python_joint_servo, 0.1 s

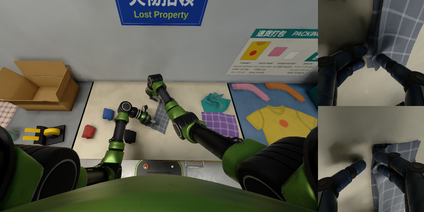R joints -26 31 56 14 -75 127, 588 6 825, -9 -37 -93, -22 -90 38, 14, tips 0 -16 145, 12 14 146, -12 16 146. L joints -4 -5 96 62 -97 84, 398 53 825, -6 -37 -93, -21 -90 38, 15, tips 0 17 145, 12 -14 146, -12 -16 146. Torso joints 678. Base. Head 0 62. Camera 98 1 1664, 47 0 -88, 0 -100 0
right.servo_j([-0.446, 0.541, 0.971, 0.246, -1.313, 2.216])
right.gripper.move(0.014)
right.move_thumb(0.000, -0.016, 0.145)
right.move_index(0.012, 0.014, 0.146)
right.move_middle(-0.012, 0.016, 0.146)
left.servo_j([-0.062, -0.096, 1.669, 1.081, -1.695, 1.472])
left.gripper.move(0.015)
left.move_thumb(0.000, 0.017, 0.145)
left.move_index(0.012, -0.014, 0.146)
left.move_middle(-0.012, -0.016, 0.146)
torso.move(0.678)
base.move(0.000, 0.000, 0.000)
head.move(0.000, 1.084)

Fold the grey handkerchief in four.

right.servo_j([-0.441, 0.532, 0.990, 0.272, -1.305, 2.207])
right.gripper.move(0.034)
right.move_thumb(0.000, -0.026, 0.146)
right.move_index(0.012, 0.025, 0.147)
right.move_middle(-0.012, 0.025, 0.147)
left.servo_j([-0.066, -0.097, 1.685, 1.056, -1.697, 1.484])
left.gripper.move(0.036)
left.move_thumb(0.000, 0.028, 0.145)
left.move_index(0.012, -0.026, 0.146)
left.move_middle(-0.012, -0.026, 0.146)
head.move(0.003, 1.083)
